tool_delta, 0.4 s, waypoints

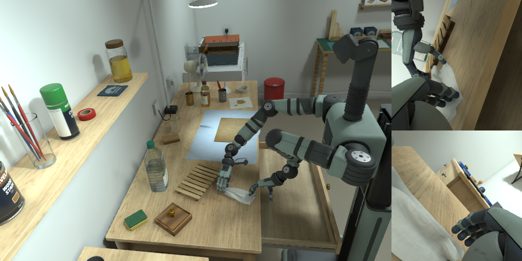R 41 1053 1061, -16 93 -34, -37 -37 -85, 53, tips 13 7 104, 18 72 106, 3 72 105, -11 72 103. L 213 1072 1010, -24 95 -21, 91 14 -39, 81, tips 12 10 103, 18 -83 106, 3 -90 105, -11 -90 103. Base. Camera 1858, -6 54 84, 99 10 0

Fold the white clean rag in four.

R500499501500500500502t500498501i500500500m500500500r500500500 L499502503499500501499t500500500i501507501m500500500r501501500 B500500500
